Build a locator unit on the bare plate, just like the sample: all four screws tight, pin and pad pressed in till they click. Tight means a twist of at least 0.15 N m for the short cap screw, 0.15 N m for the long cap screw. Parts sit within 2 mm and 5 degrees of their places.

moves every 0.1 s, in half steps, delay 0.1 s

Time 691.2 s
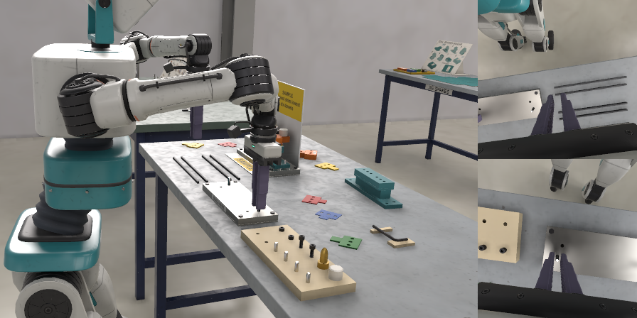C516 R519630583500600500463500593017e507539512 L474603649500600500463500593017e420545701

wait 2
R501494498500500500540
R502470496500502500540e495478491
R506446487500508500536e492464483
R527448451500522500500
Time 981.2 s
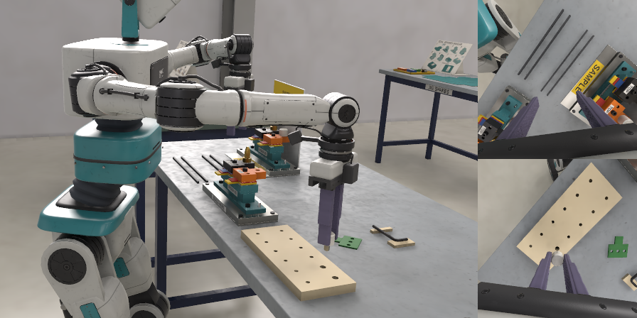C516 R549616515501600499550500587026e477548492 L504603673500600500538500593087e469549738

R457472619502466502500e508480511
R457474619502462502500e514478518
R459474619502460502500
R458472621502458502500
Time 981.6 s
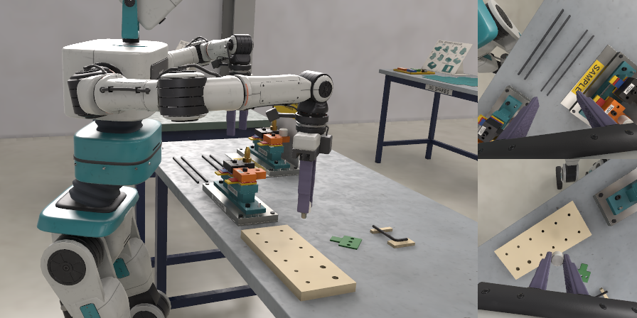C516 R540610541500600500524500597026e479544496 L504603673500600500538500593087e469550738

R457474619500458500500
R457474617500460500500
R457474617502462502500
R459474619502462502500e535476564
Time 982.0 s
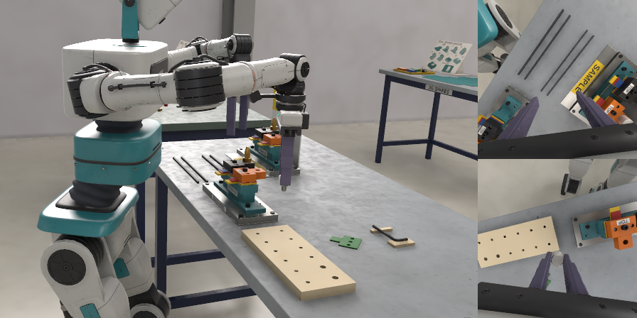C516 R530604568500600499492501600026e487541506 L504603673500600500538500593087e469550738

R459474617500464500500
R459476613500470500500
R463484604502476500500
R469496589502482500500
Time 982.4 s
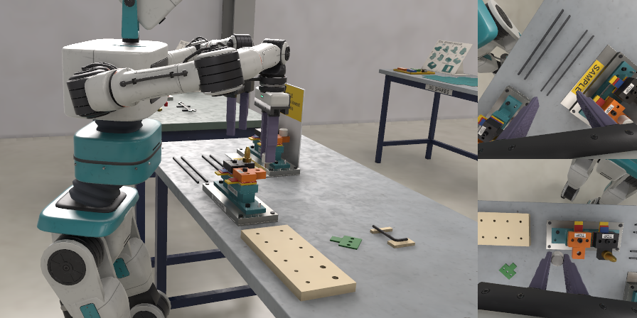C516 R522599593500600499469501595026e494536523 L504603673500600500538500593087e469550738

R479516560502488500500
R490530531502492500500
R496522512
hold
